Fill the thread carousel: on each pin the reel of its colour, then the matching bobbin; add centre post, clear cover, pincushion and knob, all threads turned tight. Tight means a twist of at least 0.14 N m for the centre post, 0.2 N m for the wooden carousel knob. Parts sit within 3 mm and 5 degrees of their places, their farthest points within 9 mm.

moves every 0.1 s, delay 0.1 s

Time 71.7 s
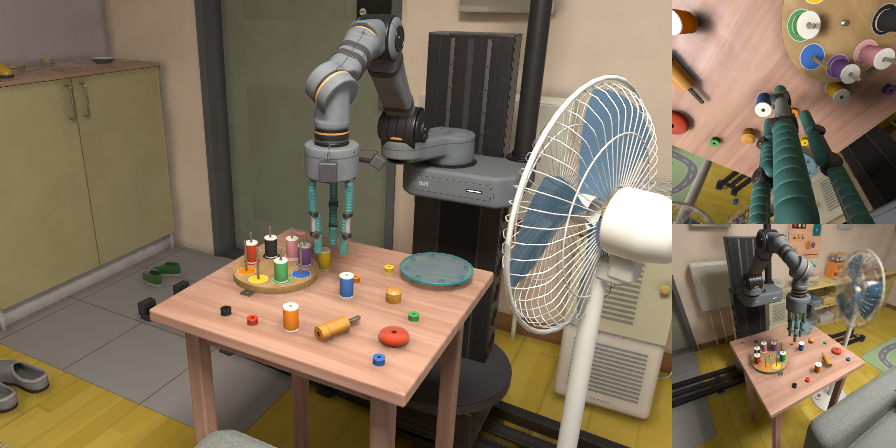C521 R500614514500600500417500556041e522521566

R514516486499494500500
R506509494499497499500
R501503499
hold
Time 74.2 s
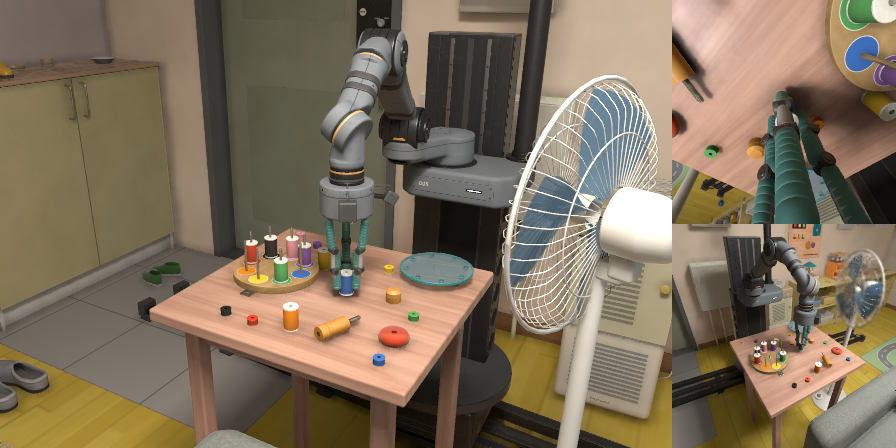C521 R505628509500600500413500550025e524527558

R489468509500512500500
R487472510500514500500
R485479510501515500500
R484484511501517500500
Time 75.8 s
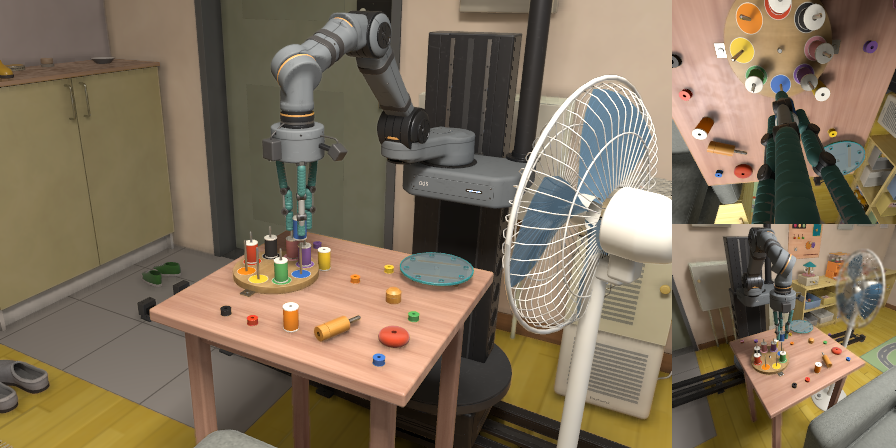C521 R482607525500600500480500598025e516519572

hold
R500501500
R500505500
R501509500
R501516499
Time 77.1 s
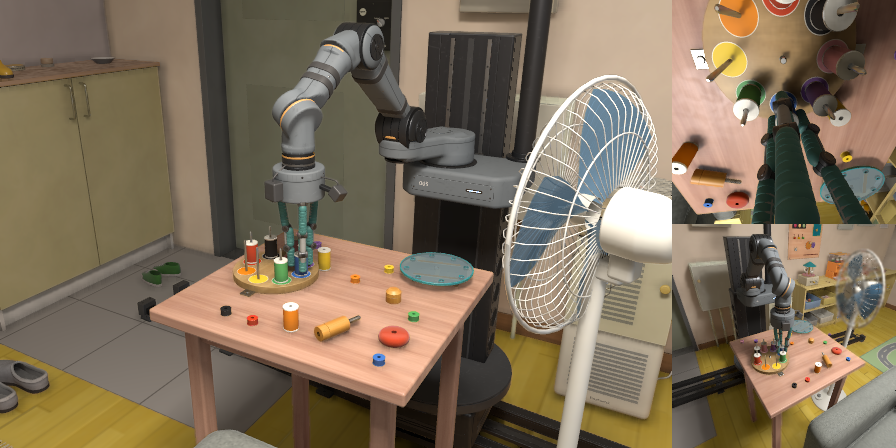C521 R482626525500600500479500598025e512525568

hold
R500500500500500500522
hold
hold
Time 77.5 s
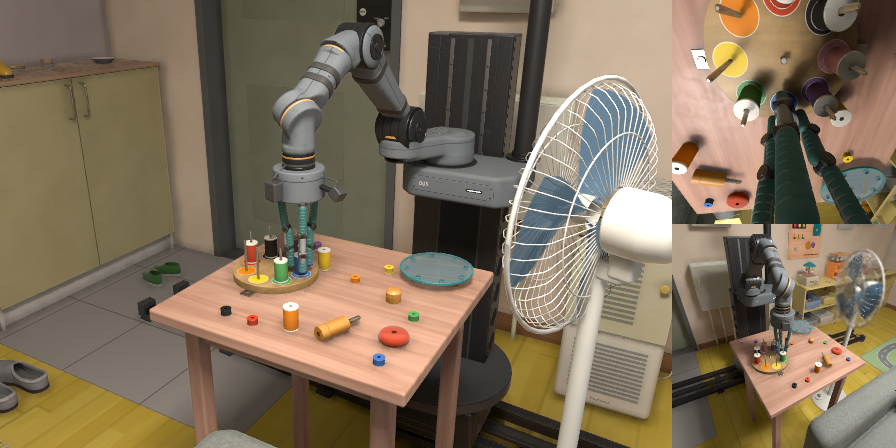C521 R482626525500600500479500598029e512525568

hold
hold
hold
R500498500
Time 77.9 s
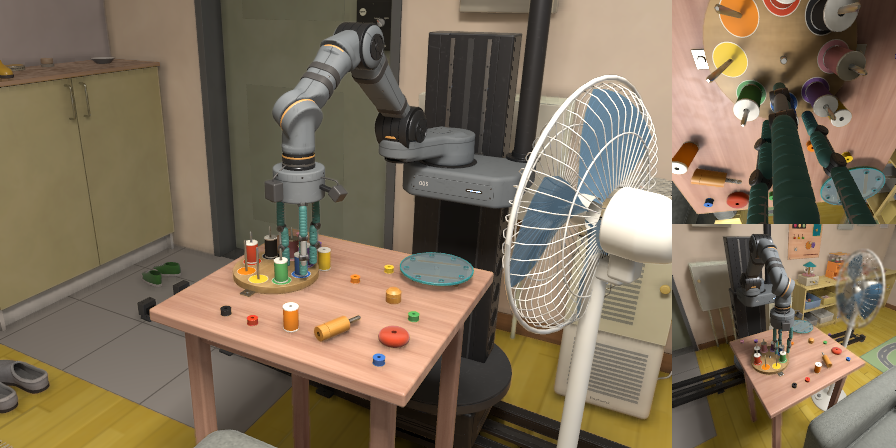C521 R482626525500600500479500598048e512525568

R500489500
R500479500
R500468498500499501500
R500463494500496501500
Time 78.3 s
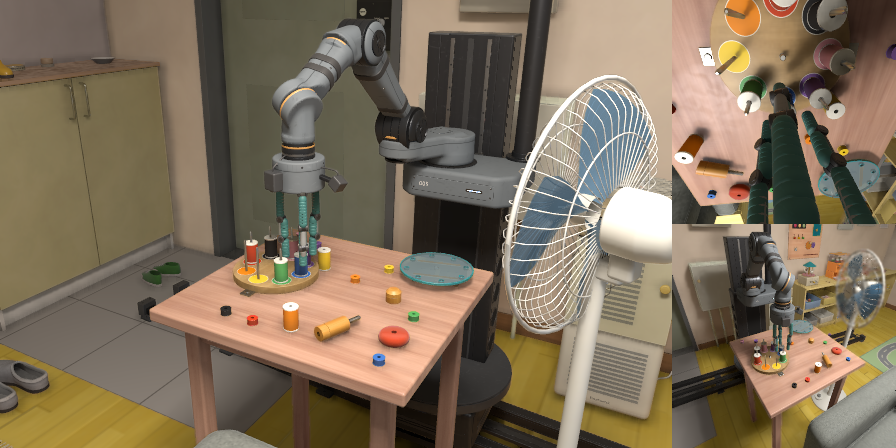C521 R482620525500600500479500598048e513523570

R498469485500491502500
R497481477500486504500
R498491472500484505500
R498497471499483505500
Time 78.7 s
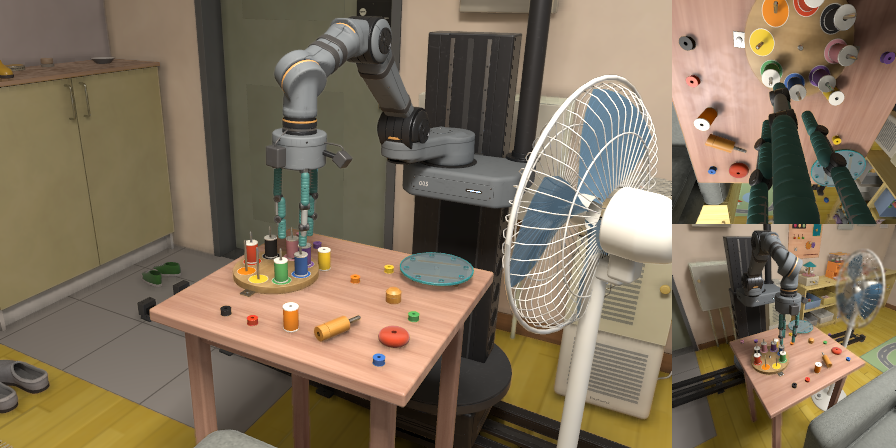C521 R482608518496600499464500593048e516522568

R497501472499482505500
R496503472499482505500
R497504472499483505500
R498505472498483505500
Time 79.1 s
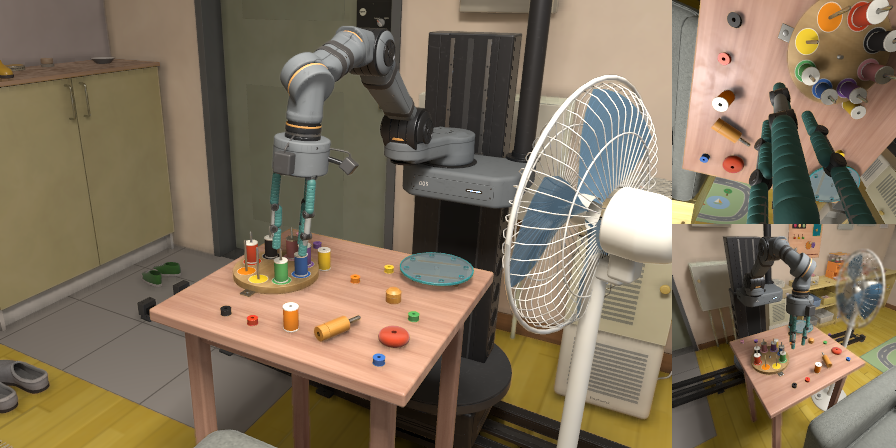C521 R480608505489599496441497580048e517527560

R498506472498483505500
R497507472498483505500
R497509472499483505500
R497510472499483505500
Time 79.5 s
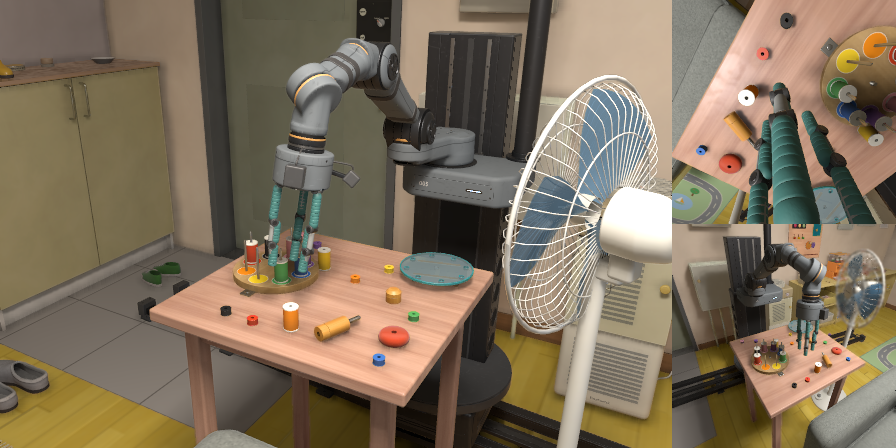C521 R479611493484598491422493562048e518533553

R498511471498483505500
R497511472498483505500
R497511475498485504500
R498511480498488503500
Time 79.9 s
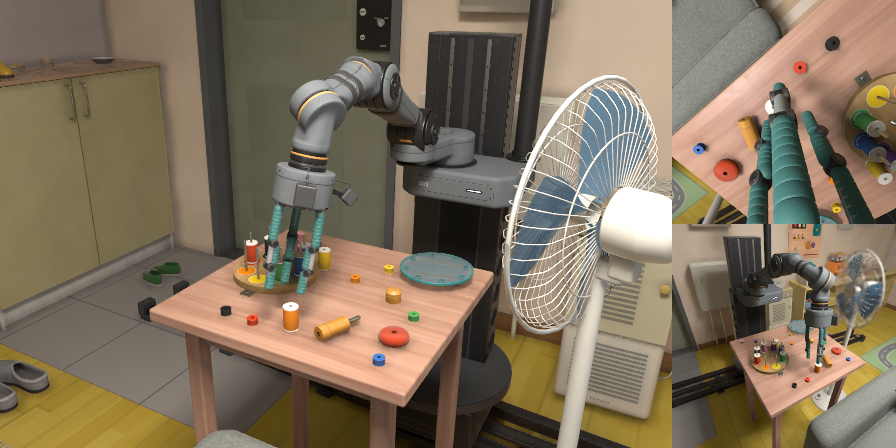C521 R478616481481597485409488540048e519541546

R499507489499494502500
hold
hold
hold
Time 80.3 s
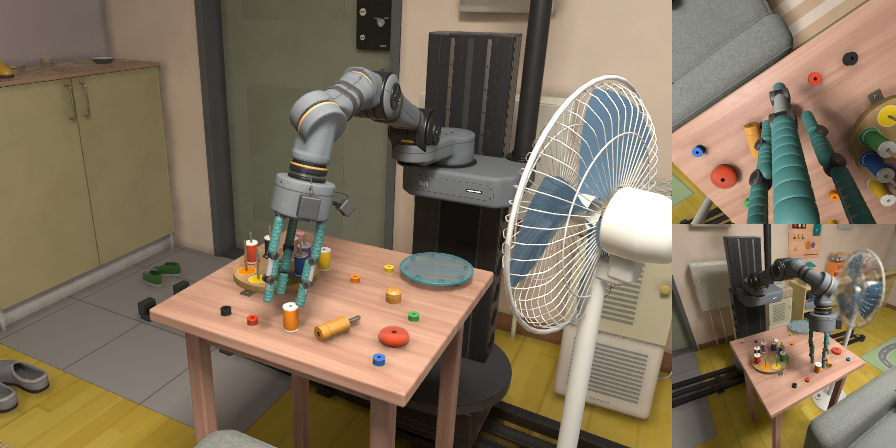C521 R478619477480596482407486533048e519546543

R501507499
R501514498
R500519499
R500520500
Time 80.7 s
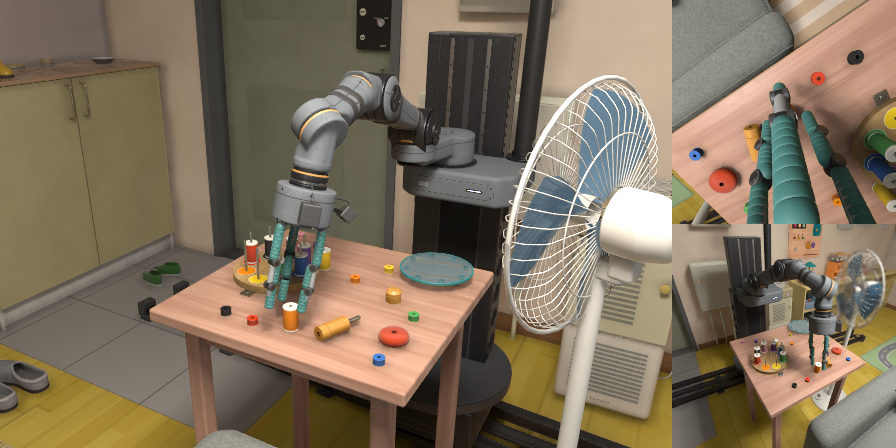C521 R478623477480596482407487533048e519547543

R500516500
R500511500
R500506500
hold
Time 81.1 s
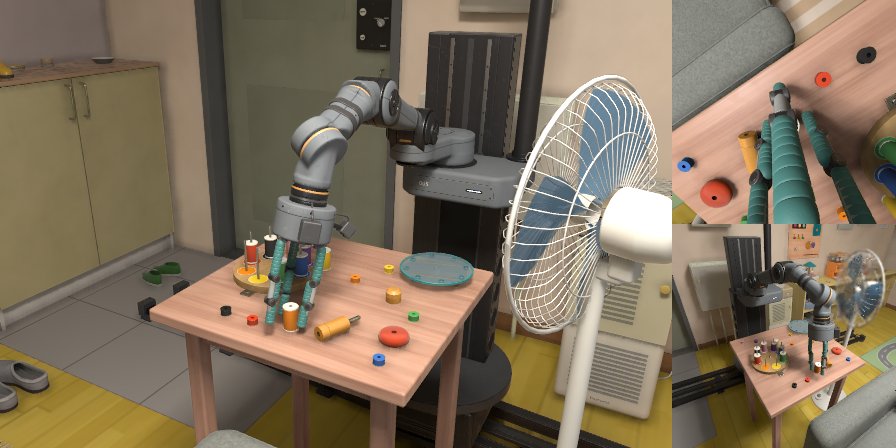C521 R478629477480596482407487533048e518549542

hold
R500500500500500500480
hold
hold
hold
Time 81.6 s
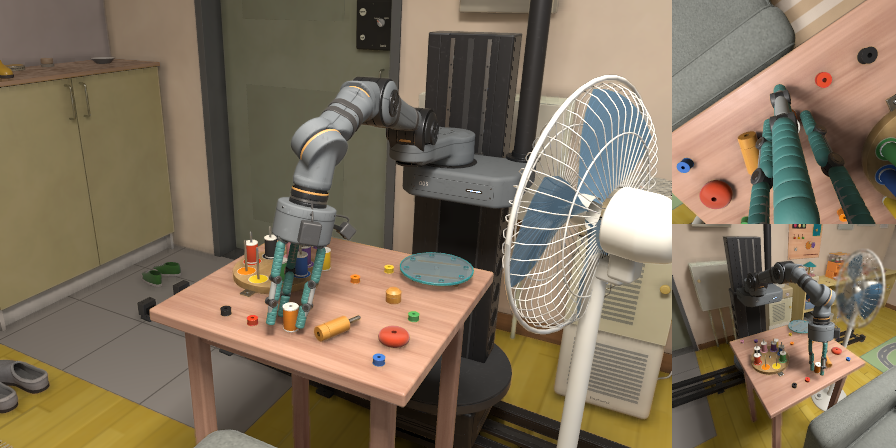C521 R478630477480596482407487533039e518549542

hold
hold
hold
R500500500500500500494
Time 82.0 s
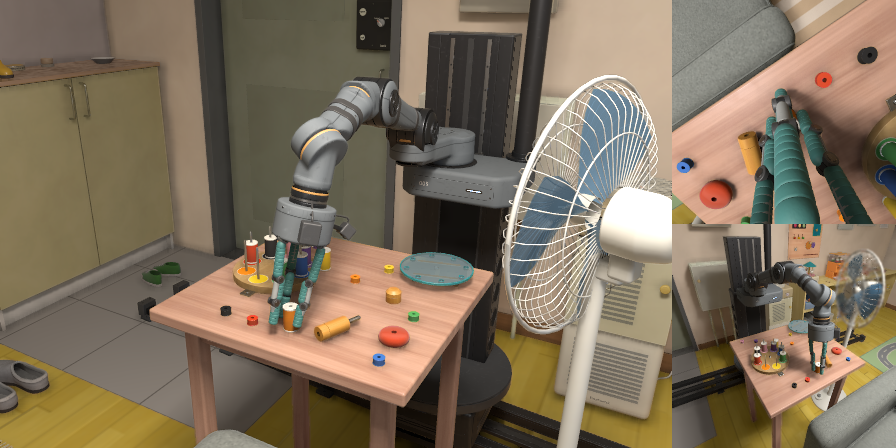C521 R478630477480596482407487533032e518549542

R500498500
R499490501500499500500
R498479505
R493470515500498500500
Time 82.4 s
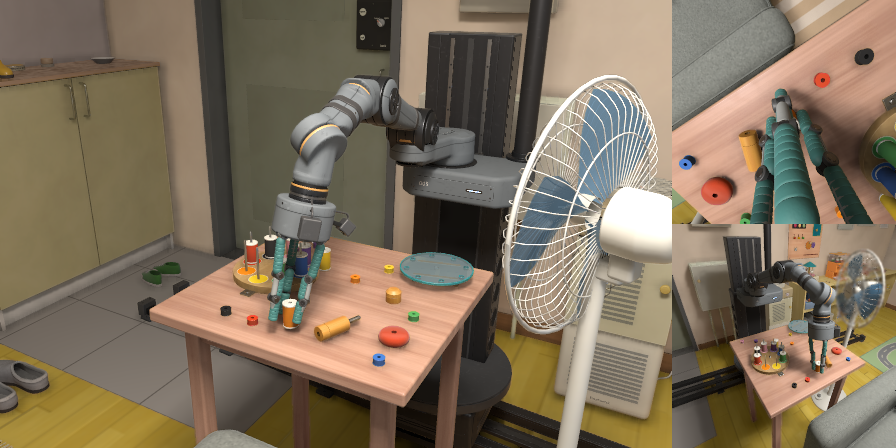C521 R478626477480596482406487532032e518548543

R487465526500496500500
R481467535500495500500
R479473541501495500500e486474537
R479480543501494499500
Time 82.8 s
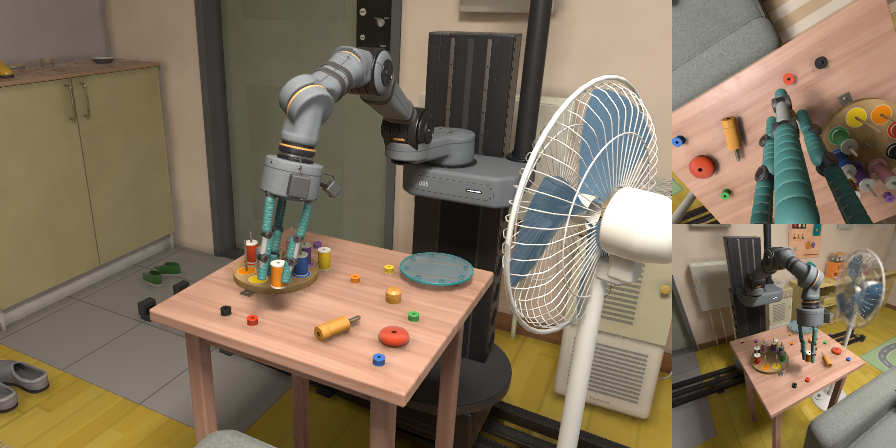C521 R472612489480596480405486527032e516536553

R478483545501493499500
R477486546500493499500
R477489546500494499500
R476493545501494500500
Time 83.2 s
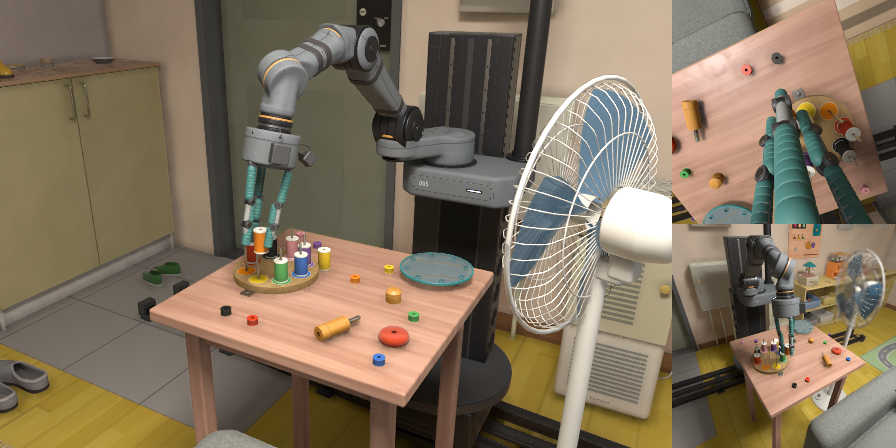C521 R462605509482596478402486517032e509526570

R478498543501494500500
R484504532501495500500
R490508520
R495506509501499500500
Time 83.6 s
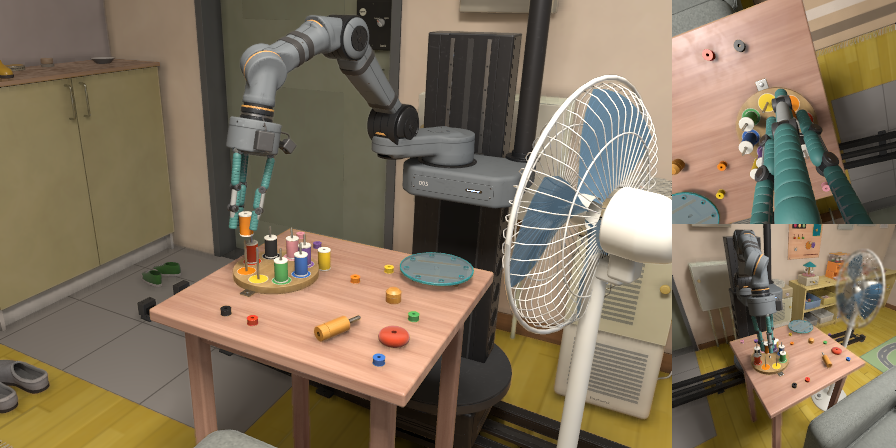C521 R453605525484596477401486509032e504522584

hold
hold
hold
R499505499
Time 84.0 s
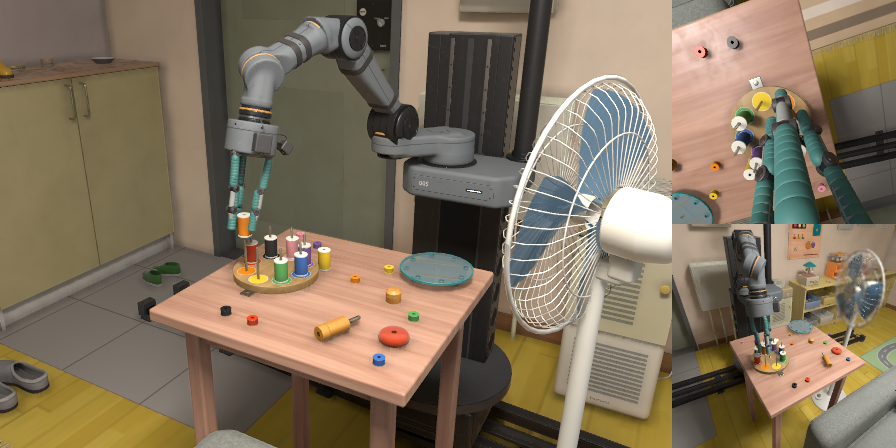C521 R453606526485596478401486509032e504522585

R499510499
R499517500
R500522501499500500500
R500528500
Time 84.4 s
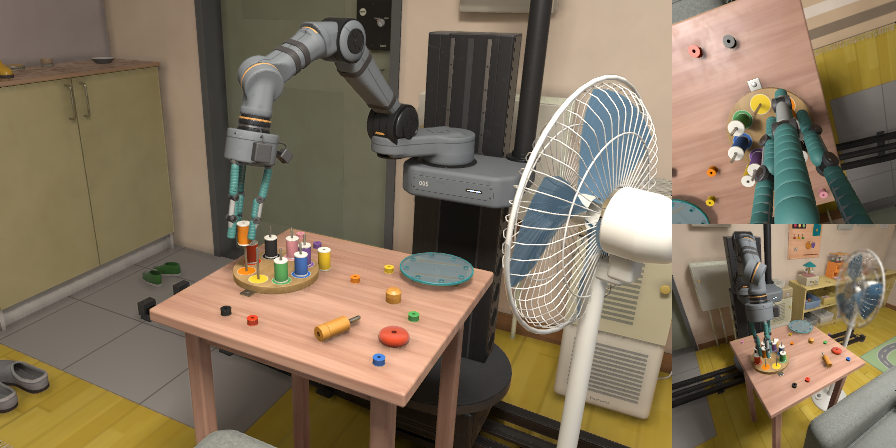C521 R452612526485596478401486509032e503523584

R500530500
R500528500
R500521500
R500511501
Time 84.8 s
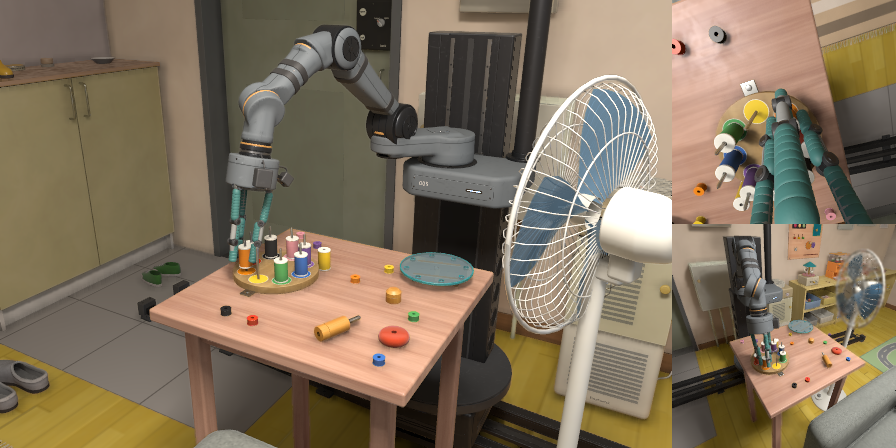C521 R452624526485596477401486509032e500527582

hold
hold
hold
R500500500500500500510
R500500500500500500509
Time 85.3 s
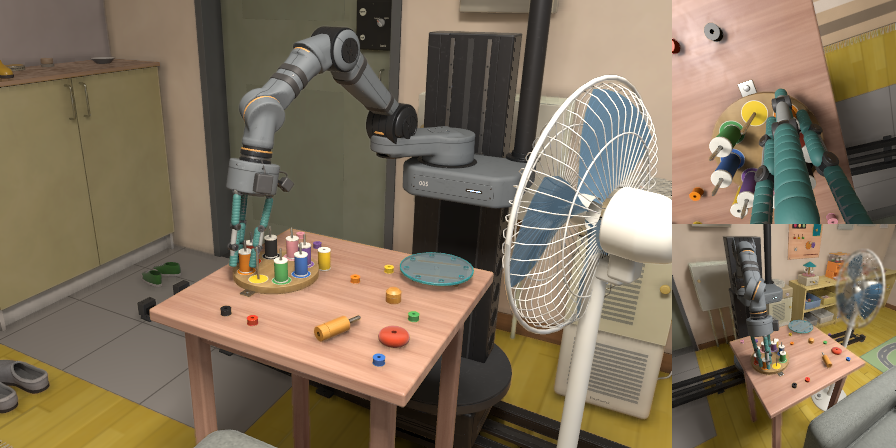C521 R452626526485596477401486509032e499528582

hold
hold
R500494499
R500484499
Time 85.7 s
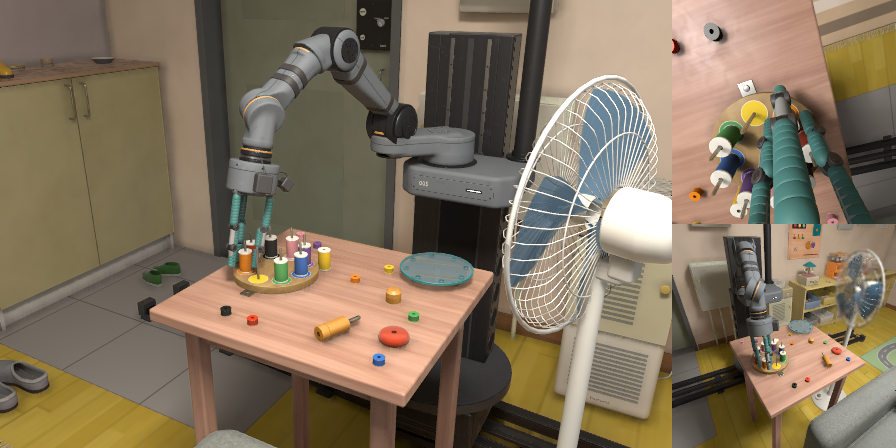C521 R452625527485596477401486509041e499528582

R501473500
R503464502501500500500
R511462504502500499500
R525469507504499497500
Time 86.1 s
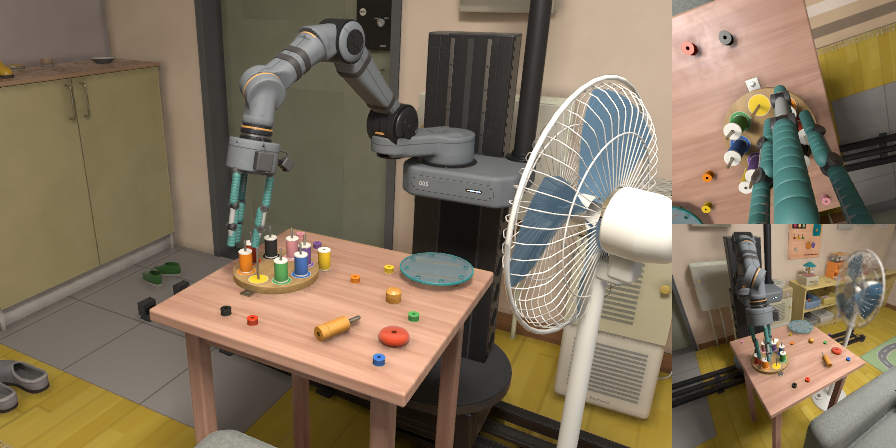C521 R453612527485596478401486509041e502524584

R537481512507499496500
R545492515508499495500
R551501516509499494500
R553507517509499494500
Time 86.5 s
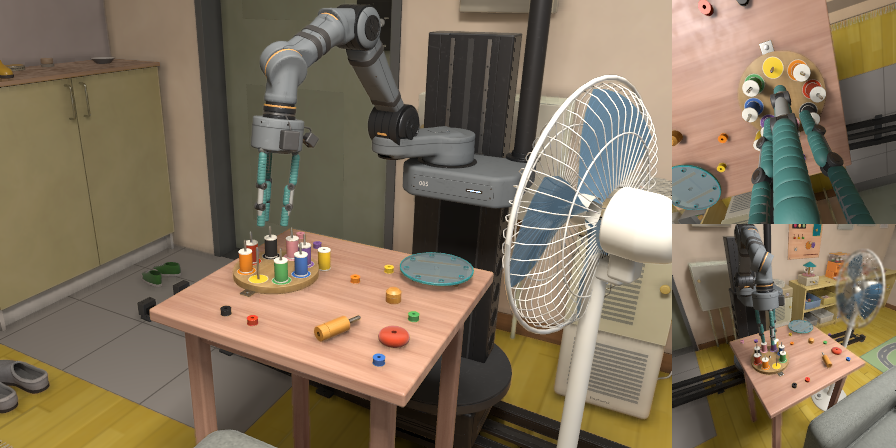C521 R470605532491599486401491506041e511517587

R550511516509498494500
R545514515508498494500
R534516512506499495500
R520517507504500497500
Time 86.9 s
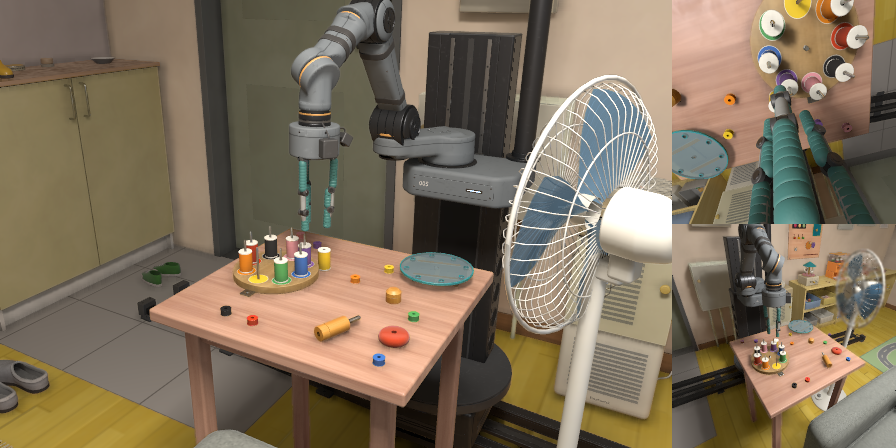C521 R490610539498600497400498503041e519513587

R509519503
R503521500
R501517500
hold
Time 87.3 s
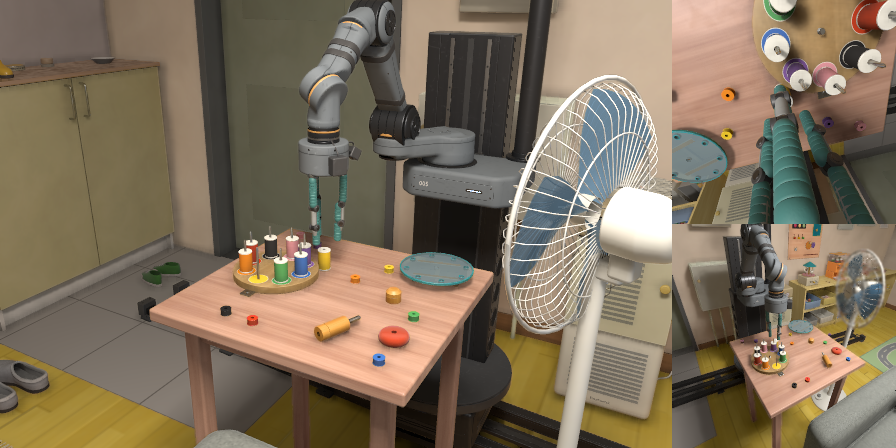C521 R494618540500600500400500504041e519514585

R500501501
hold
hold
R500507500e496505499
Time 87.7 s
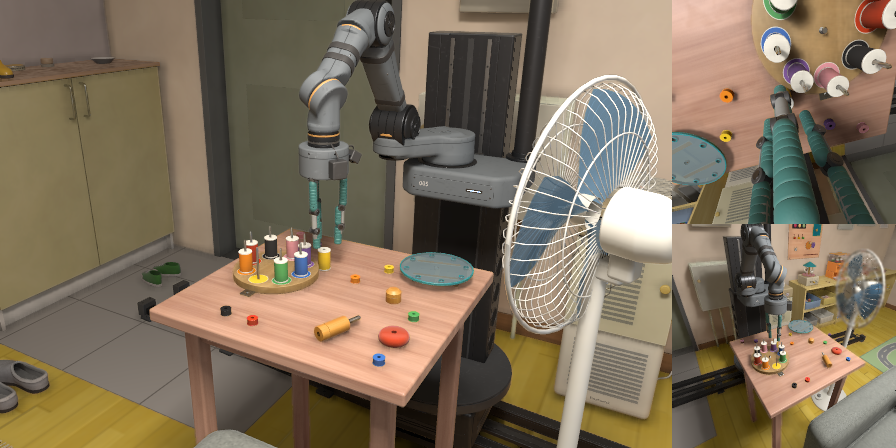C521 R494619540500600500400500504041e519515584

R500515500
R499519500
R500520499
R500517500
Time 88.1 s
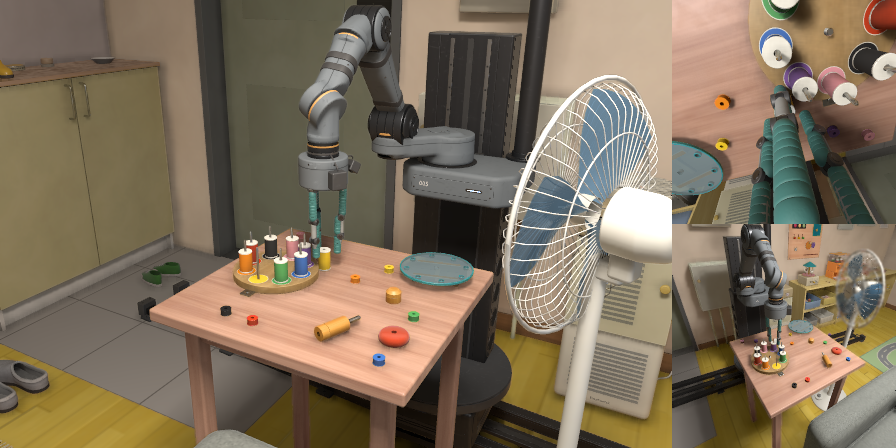C521 R494626540500600500400500503041e517517583

R500512500
R500506500
hold
hold
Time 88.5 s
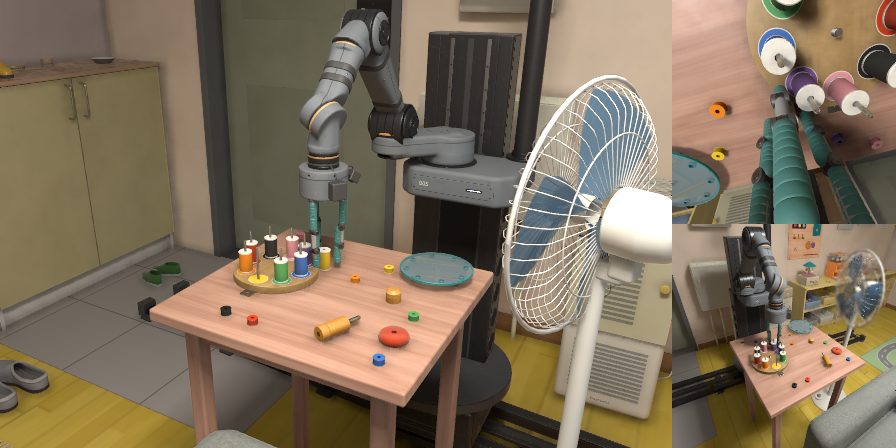C521 R494630540500600500400500503041e516519580

R500501500500500500481
hold
hold
R501501501501500499500
hold
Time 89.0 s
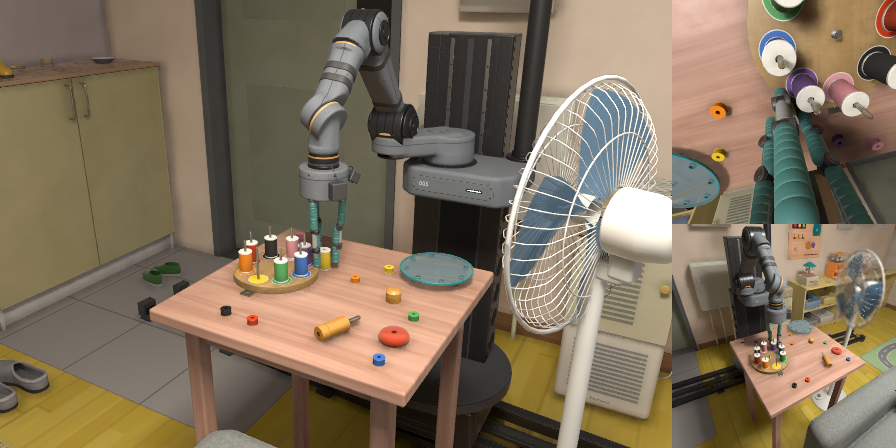C521 R494630540499600499400500503031e516519580

hold
hold
hold
R500499501500500500495
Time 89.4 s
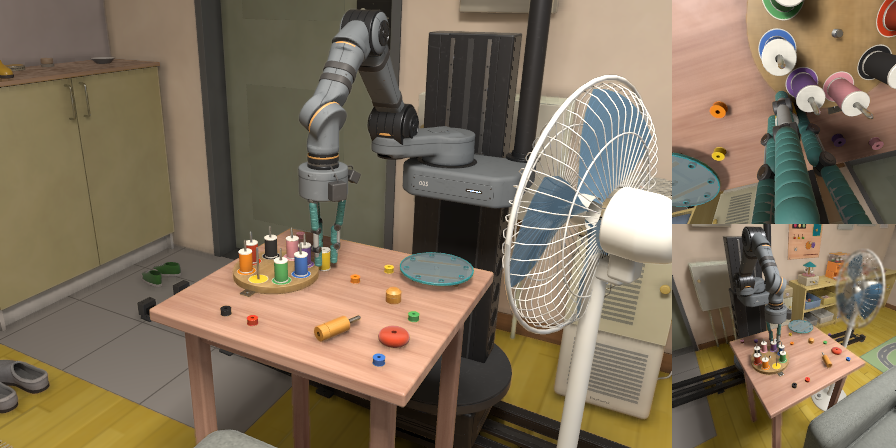C521 R494630540500600500400500503026e515519580

R500489501
R499476499
R499462498500501500500
R496452497501503500500
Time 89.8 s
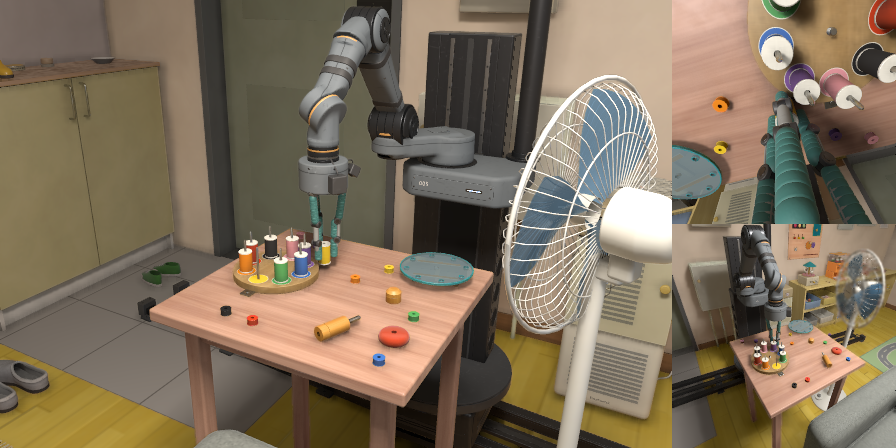C521 R494625540500600500400500503025e517517583

R488453493501508500500
R480460488501513500500
R475472485500516500500
R474484483500518500500
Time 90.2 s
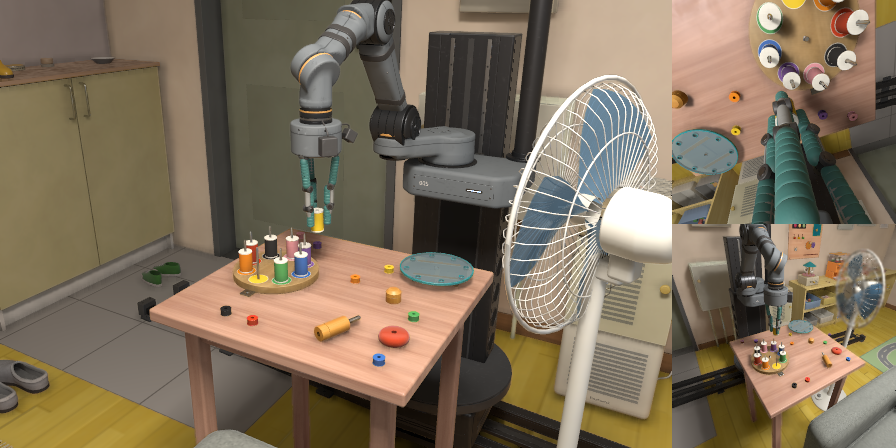C521 R489605537500600500401500515025e518514585

R473493483500519500500
R472498483500519501500
R472502483500519501500
R473504483500519501500
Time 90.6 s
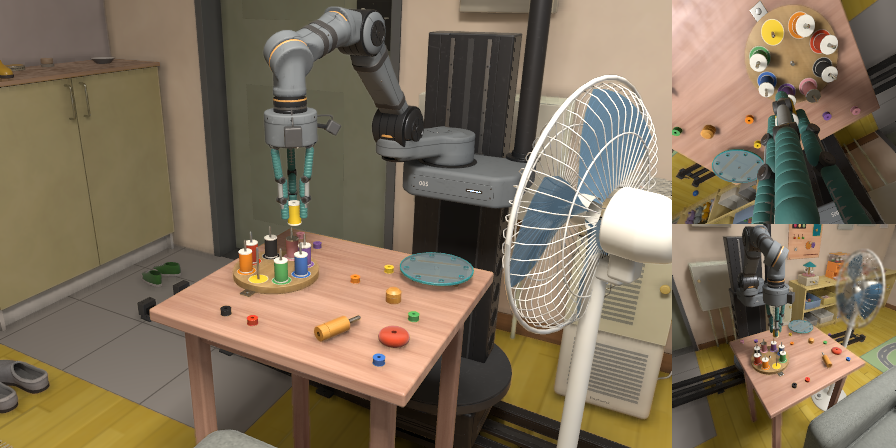C521 R478601530501600500409501542025e512520577

R473507483499519501500
R473509483499518501500
R476511486500515501500
R481511488500512501500
